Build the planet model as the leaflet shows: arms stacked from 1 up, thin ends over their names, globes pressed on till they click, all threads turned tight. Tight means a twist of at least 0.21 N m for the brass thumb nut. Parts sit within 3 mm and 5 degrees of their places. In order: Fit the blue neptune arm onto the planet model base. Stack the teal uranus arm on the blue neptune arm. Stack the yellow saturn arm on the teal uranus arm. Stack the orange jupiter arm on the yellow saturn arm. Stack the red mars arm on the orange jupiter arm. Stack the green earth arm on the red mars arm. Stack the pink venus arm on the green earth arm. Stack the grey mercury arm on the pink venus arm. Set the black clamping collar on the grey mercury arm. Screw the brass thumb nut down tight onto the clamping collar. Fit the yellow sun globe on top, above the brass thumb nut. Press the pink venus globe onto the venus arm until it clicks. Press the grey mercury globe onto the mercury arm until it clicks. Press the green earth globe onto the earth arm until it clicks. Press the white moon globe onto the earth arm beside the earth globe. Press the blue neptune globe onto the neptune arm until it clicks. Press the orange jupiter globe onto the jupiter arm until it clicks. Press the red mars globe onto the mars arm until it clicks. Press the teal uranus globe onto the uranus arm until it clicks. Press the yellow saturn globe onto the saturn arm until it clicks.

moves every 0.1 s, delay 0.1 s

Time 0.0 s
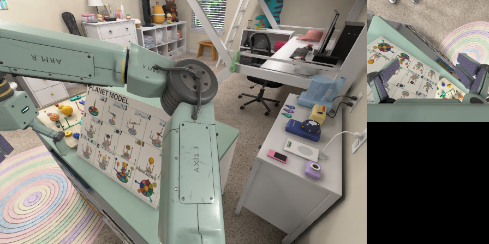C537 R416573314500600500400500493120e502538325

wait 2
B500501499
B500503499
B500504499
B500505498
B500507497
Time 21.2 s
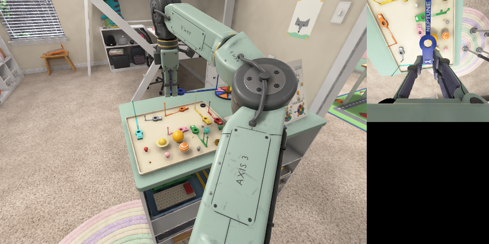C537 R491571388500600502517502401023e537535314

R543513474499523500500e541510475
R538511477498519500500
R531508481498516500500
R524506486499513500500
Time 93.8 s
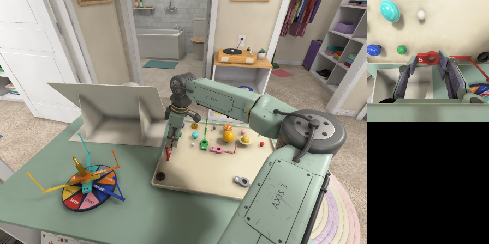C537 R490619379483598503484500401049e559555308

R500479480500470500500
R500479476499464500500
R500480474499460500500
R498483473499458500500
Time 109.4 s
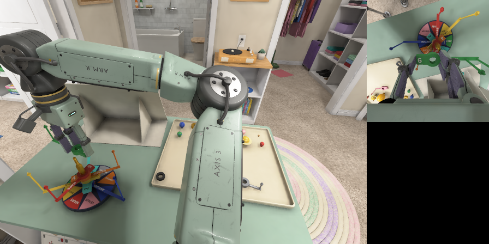C537 R428583330501600500408501539053e516541325

R493509500500500501500
R499506500
hold
hold
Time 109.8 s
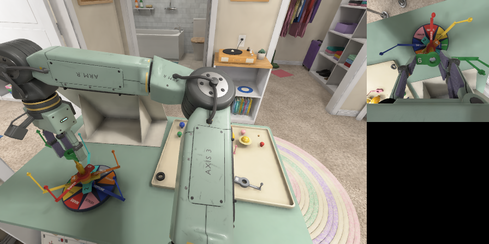C537 R423586330500600500408500539053e512543326

R500499500
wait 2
R500500500
hold
R500501500
R500503500
R500506500
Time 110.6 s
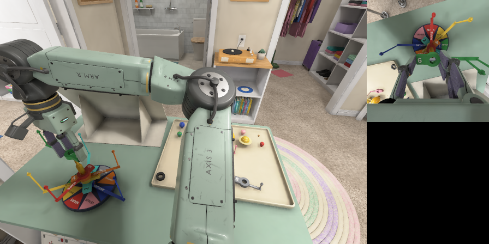C537 R424587330500600500408500539053e512543326

R500510500
R500514500
R500515500
R500515500e503504501
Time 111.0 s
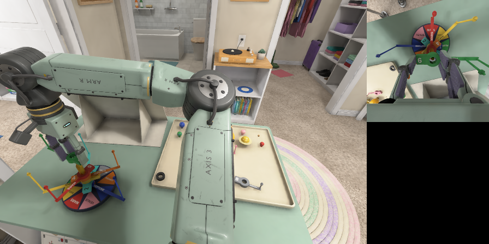C537 R424591329500600500408500539053e513545327

R500515500e502503501
R500515500
R500519500
R500521500
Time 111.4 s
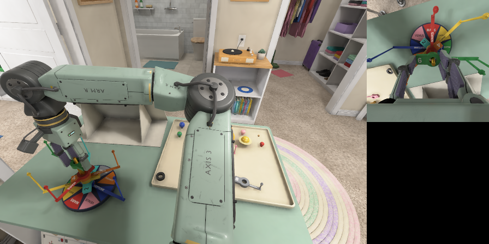C537 R424598330500600500408500539053e513546328

R500519500
R500514500
R500509500
R500506500
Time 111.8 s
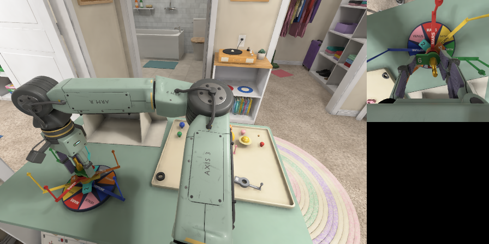C537 R424606330500600500408500539053e514550329

hold
hold
R500501500500500500510
hold
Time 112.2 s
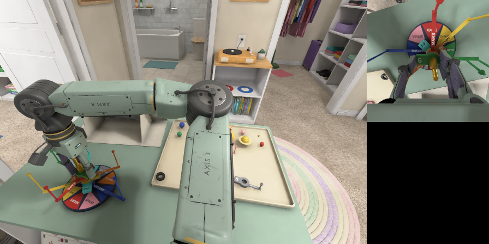C537 R424607330500600500408500539053e514551329

hold
hold
hold
hold
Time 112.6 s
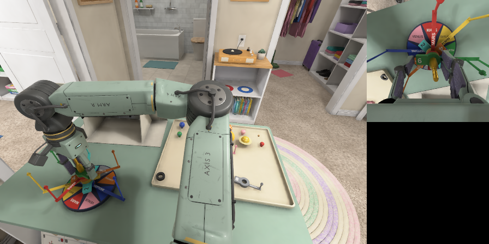C537 R424607330500600500408500539063e514551329

R500494500
R500488500
R500477500
R500469500
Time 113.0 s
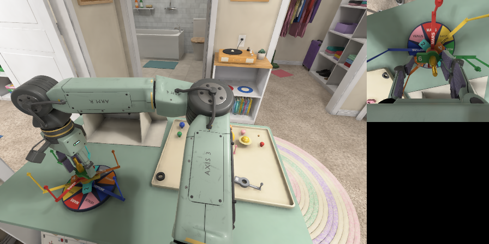C537 R424605330500600500408500539063e514550329

R500464500
R503464501
R511472504500501500500
R520481508500503500485
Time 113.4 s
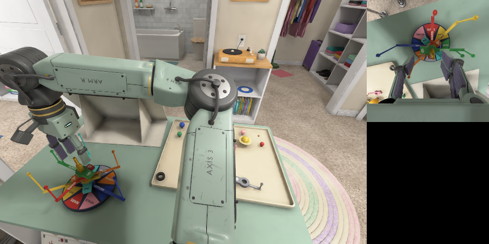C537 R425588330500600500408500539063e513544326

R532490512500506500500
R542498516500509500500
R551505519500512500500
R555510520500514499500
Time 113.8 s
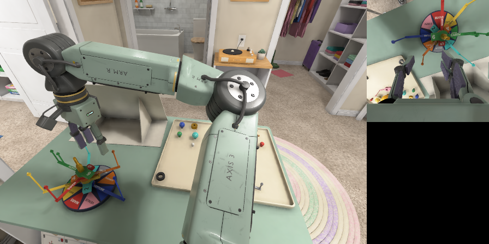C537 R440585336499600500412499548060e525543323

R556514520500516499500
R554516520499518499500
R553517520499519499500
R553517520500519500500
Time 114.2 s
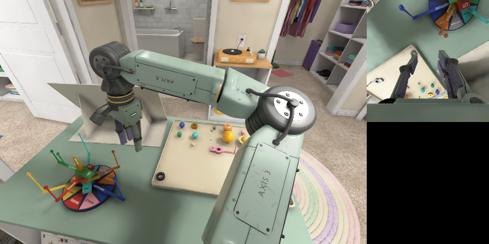C537 R461590343499600500425500566048e545547316

R554518520501520500500e535508474
R555517520500520499500
R554517520500520499500
R554518520500520499500
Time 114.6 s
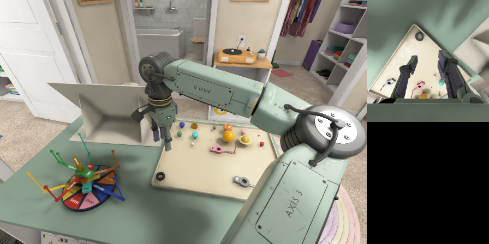C537 R487598353499600500451500587048e560551305

R553517519500518499500
R554517520500517499500
R554518520501516500500
R552518520501515500500
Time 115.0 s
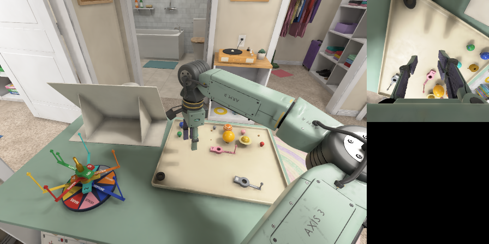C537 R510606362500600499476501597048e569556296

R548518518500512499500
R542517516500508499500
R534515513501505499500
R527514510
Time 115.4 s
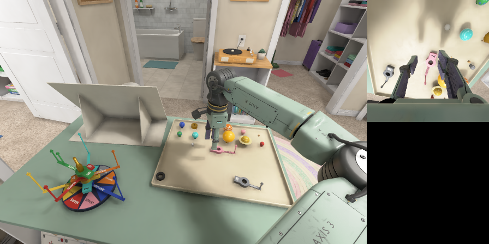C537 R530614369500600499492501600048e574561291

R516511506
R509508503
R503504501
hold
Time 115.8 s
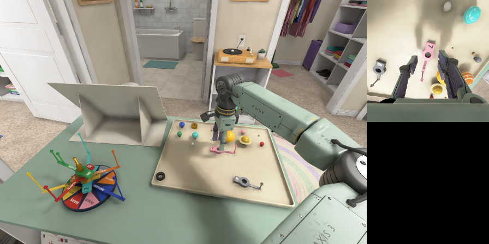C537 R537618371500600500493500600048e576563290

hold
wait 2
R499504500
R499508500
R500514500
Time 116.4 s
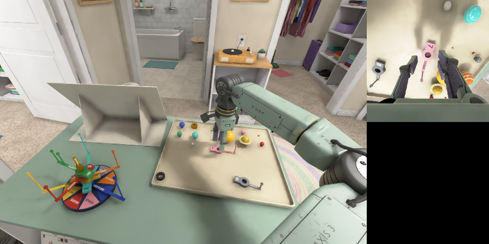C537 R537619372500600500493500600048e576564290

R500517500
R500515500
R500509500
R500504500
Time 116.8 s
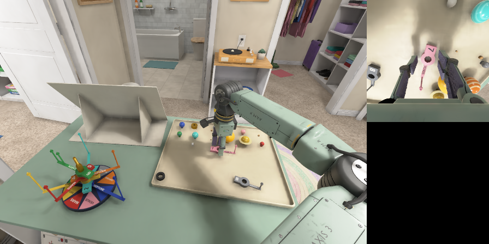C537 R537624371500600500493500600048e576567290

hold
hold
R500499500500500500480
hold
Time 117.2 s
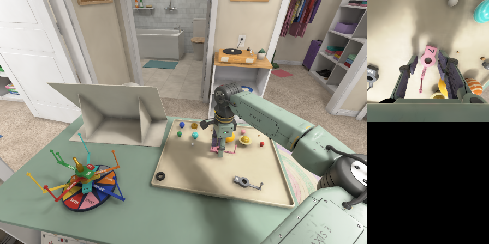C537 R537626371500600500493500600048e576567290

hold
hold
hold
hold
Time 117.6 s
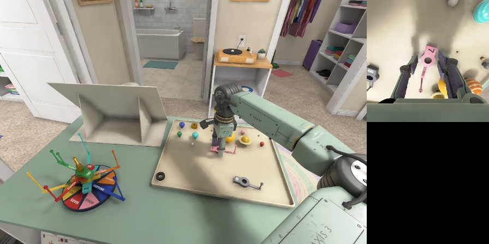C537 R537626371500600500493500600044e576567290

hold
hold
hold
R500500500500500500494
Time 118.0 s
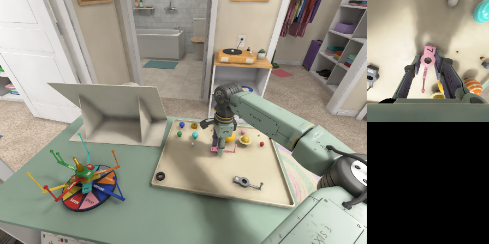C537 R537626371500600500493500600033e576567290

hold
hold
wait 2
R500496500
R499490500
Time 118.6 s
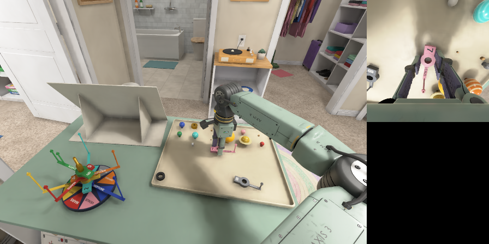C537 R537626371500600500493500600032e576567290

R496484499
R490480496
R480478492500502500500
R468477489500505500500
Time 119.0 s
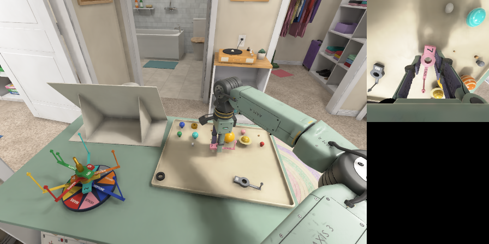C537 R535620371500600500493500600032e576564290

R458477486499509500500
R451478484499512501500
R449479482500514501500
R447480481500515501500
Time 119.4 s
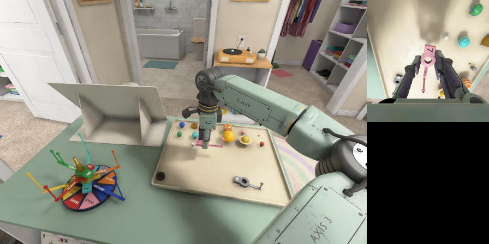C537 R520611366501600500503500600032e572557293

R447481481500517500500
R447482482499518501500
R446481482499518501500e478489520
R446481482500519501500e476493522
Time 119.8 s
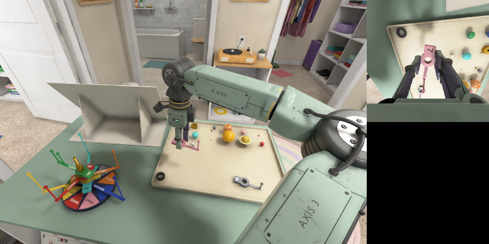C537 R495602357500600500529500596032e564548299

R448482482500519500500e473492522
R448482482500519500500e470494524
R446482481500519501500e467495525
R448483482500518501500e464496524
